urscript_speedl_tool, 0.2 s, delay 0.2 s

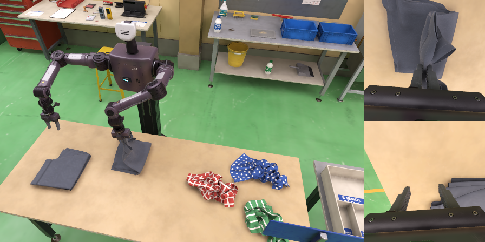R -882 1278 1164, -3 98 -17, 98 0 -20, 59. L -350 1248 1005, 14 99 -3, 98 -14 -13, 8. Base. Camera 2217, 1 72 70, 100 -1 0

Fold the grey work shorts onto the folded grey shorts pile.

speedl(in_tool([0.000, -0.001, 0.002, 0.00, 0.00, 0.00]), a=5) # right
rq_move(117) # right
speedl(in_tool([0.000, 0.000, 0.000, 0.00, 0.00, 0.00]), a=5) # left
rq_move(239) # left
set_base([0.000, 0.000, 0.00])
